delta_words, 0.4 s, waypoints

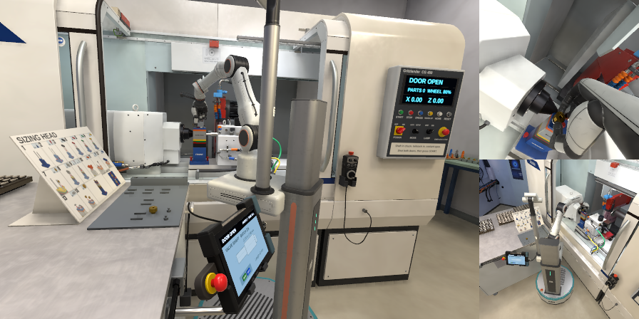R -306 109 1631, -5 100 2, -17 -3 98, 10, tips 22 43 155, 25 85 156, 9 63 99, -14 59 88, -30 58 79. Base. Camera 1273, 1 20 98, 100 -4 0

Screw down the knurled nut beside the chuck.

R left 1 up 1 near 1 open 6t493497500i507504500m500500500r500500500l500500500 B500500500
